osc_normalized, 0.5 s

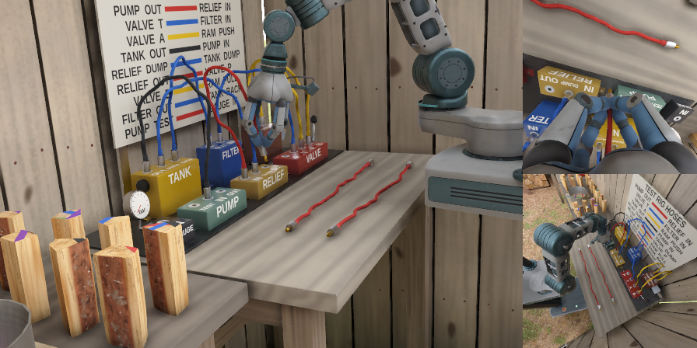R 530 225 166, 17 9 -98, 28 95 13, 6, tips 0 -9 156, 9 0 157, 0 16 157, -17 0 157. Base. Camera -335 1281 445, 62 -74 -26, -78 -63 -7

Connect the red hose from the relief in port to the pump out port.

[0.294, 0.427, -0.147, 0.112, -0.263, -0.149, 1.00, 0.000, 0.031, -0.025, -0.044, 0.000, -0.044, 0.000, -0.044, -0.038, 0.044, 0.000, -0.038, 0.000, 0.000, 0.000]
